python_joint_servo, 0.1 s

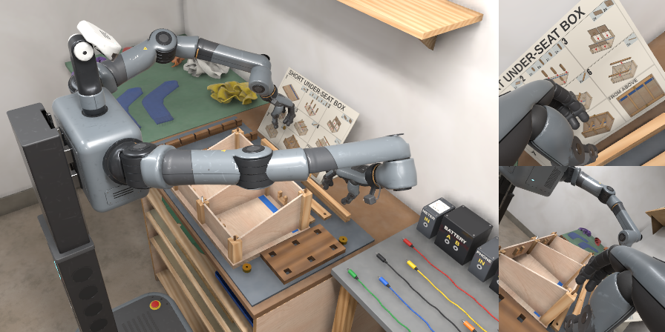R joints 87 70 -92 33 161 -115 -107, 546 -447 301, -5 31 -95, -17 93 31, 46, tips 17 16 123, 26 78 125, 6 78 125, -13 40 66. L joints 100 36 -106 57 -87 49 -132, 717 47 189, -6 1 -100, -100 -3 6, 32, tips 17 -22 124, 26 -71 124, 6 -71 125, -13 -41 67. Torso joints 708. Base. Camera -204 -1165 1196, 42 66 -62, 84 -54 1
right.servo_j([1.516, 1.221, -1.607, 0.582, 2.811, -2.005, -1.869])
right.gripper.move(0.046)
right.move_thumb(0.017, 0.016, 0.123)
right.move_index(0.026, 0.078, 0.125)
right.move_middle(0.006, 0.078, 0.125)
right.move_ring(-0.013, 0.040, 0.066)
left.servo_j([1.746, 0.623, -1.855, 1.003, -1.514, 0.857, -2.295])
left.gripper.move(0.032)
left.move_thumb(0.017, -0.022, 0.124)
left.move_index(0.026, -0.071, 0.124)
left.move_middle(0.006, -0.071, 0.125)
left.move_ring(-0.013, -0.041, 0.067)
torso.move(0.708)
base.move(0.000, 0.000, 0.000)

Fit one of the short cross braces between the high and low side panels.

right.servo_j([1.517, 1.226, -1.609, 0.589, 2.812, -2.003, -1.868])
right.move_index(0.027, 0.078, 0.125)
right.move_ring(-0.013, 0.040, 0.067)
left.servo_j([1.692, 0.599, -1.864, 0.985, -1.541, 0.792, -2.290])
left.gripper.move(0.033)
left.move_index(0.026, -0.071, 0.125)
left.move_middle(0.006, -0.070, 0.124)
left.move_ring(-0.013, -0.040, 0.067)
